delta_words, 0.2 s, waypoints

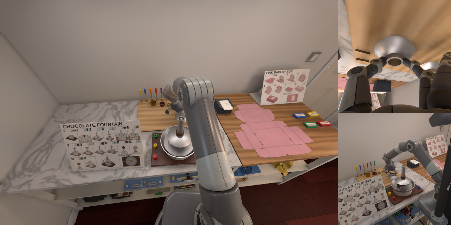R 104 729 712, 36 91 22, -47 -3 88, 41, tips 0 -33 176, 30 123 159, 0 31 178, -30 123 159. Base. Camera 782, 0 71 70, 100 0 0

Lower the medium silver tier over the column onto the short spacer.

R right 1 up 4 close 16t500514496i500490508m500476493r500491507
